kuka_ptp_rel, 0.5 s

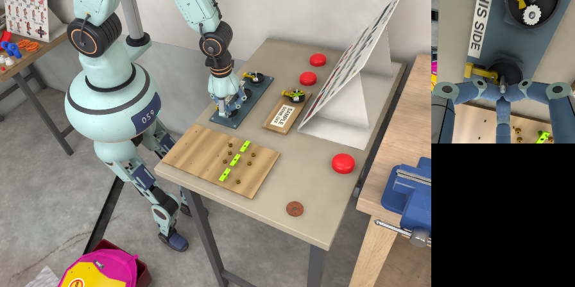R joints -9 24 128 -3 21 27, 355 62 28, -1 0 -100, 97 -26 0, 4, tips 0 -11 131, 8 5 130, -8 5 131. Torso joints 287. Base. Camera 820 -603 744, -44 54 -72, 86 49 -16

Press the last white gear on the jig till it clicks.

PTP_REL {A1 0.03, A2 1.39, A3 -0.14, A4 -0.19, A5 -1.19, A6 0.17}
GRIP(7.4)
SET_thumb({thumb_x 0.0, thumb_y 1.2, thumb_z -0.6})
SET_index({index_x -0.3, index_y -0.2, index_z 0.1})
SET_middle({middle_x 0.7, middle_y -0.3, middle_z 0.1})
